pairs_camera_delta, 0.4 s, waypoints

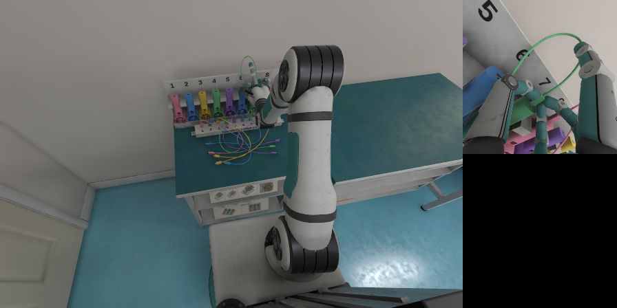R 118 -343 918, -9 -82 57, 100 -9 2, 10, tips 0 -13 132, 89 -29 145, 8 11 133, -5 12 132, -90 -29 145. Base. Head -10 56. Camera 756, 0 -56 -83

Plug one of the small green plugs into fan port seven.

position x=+1 y=+6 z=+6 rotation rx=-0.5 ry=+0.2 rz=+0.0 grip=-10 thumb thumb_x=+0 thumb_y=+13 thumb_z=-11 middle middle_x=-9 middle_y=-11 middle_z=-10 ring ring_x=+4 ring_y=-11 ring_z=-9 little little_x=+0 little_y=+1 little_z=+0 | base forward=+0 left=+0 turn_left=+0.0
